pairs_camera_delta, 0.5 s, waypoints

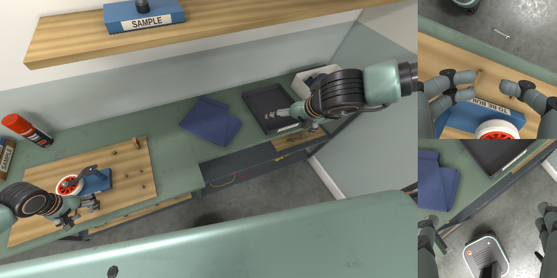R 272 -58 564, 5 14 99, 96 26 -8, 126, tips 0 -75 146, 12 74 147, -12 74 147. L -453 270 620, 2 52 86, -78 55 -31, 26, tips 0 23 130, 12 -21 131, -12 -21 131. Base. Camera 1574, 0 -53 -85

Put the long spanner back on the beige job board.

R: position x=+0 y=+0 z=+0 | L: position x=+16 y=+4 z=-3 rotation rx=-0.8 ry=-22.0 rz=-34.8 grip=-1 thumb thumb_x=+0 thumb_y=+0 thumb_z=+0 index index_x=+0 index_y=+0 index_z=+0 middle middle_x=+0 middle_y=+0 middle_z=+0 | base forward=+0 left=+0 turn_left=+0.0
